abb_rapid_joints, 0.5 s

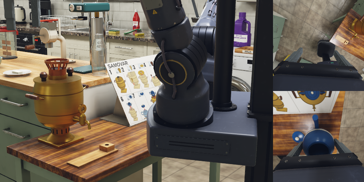R joints 94 51 26 65 -31 49 -43, 143 -738 809, 0 -1 -100, -35 -94 1, 106. L joints -9 16 1 77 -20 90 10, 460 242 1215, 0 0 -100, 0 -100 0, 110. Torso joints 577. Base. Camera -104 1183 1289, 26 -94 -23, -96 -27 0
T_ROB_R: MoveAbsJ [94.3,51.2,25.6,65.2,-30.8,49.1,-43.4], vmax, fine, tool0;
T_ROB_R: g_MoveTo 105.6;
T_ROB_L: MoveAbsJ [-8.9,16.1,0.6,77.5,-19.9,90.0,10.2], vmax, fine, tool0;
T_ROB_L: g_MoveTo 110.0;
Set_torso [577.2];
Set_base [0.0,0.0,0.0];

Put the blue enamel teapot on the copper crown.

T_ROB_R: MoveAbsJ [85.5,33.1,22.7,83.4,-26.4,49.0,-19.2], vmax, fine, tool0;
T_ROB_R: g_MoveTo 95.7;
